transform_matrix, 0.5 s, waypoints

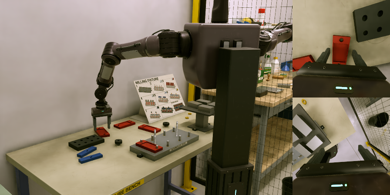R 457 -390 1112, 0 0 -100, 0 -100 0, 110. L 532 439 895, 0 0 -100, -13 99 0, 72. Base. Camera -1106 712 1500, 92 -30 -25, -31 -95 1
right matrix: 1.000 -0.001 0.001 0.457 -0.001 -1.000 0.003 -0.390 0.001 -0.003 -1.000 1.112; gripper: 0.110
left matrix: -0.992 -0.125 -0.002 0.532 -0.125 0.992 -0.003 0.439 0.002 -0.003 -1.000 0.895; gripper: 0.072
base: 0.000 0.000 0.000

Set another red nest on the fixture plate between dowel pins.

right matrix: 1.000 -0.001 0.001 0.458 -0.001 -1.000 0.003 -0.390 0.001 -0.003 -1.000 1.112
left matrix: -0.993 -0.116 0.001 0.528 -0.116 0.993 0.005 0.435 -0.002 0.005 -1.000 0.866
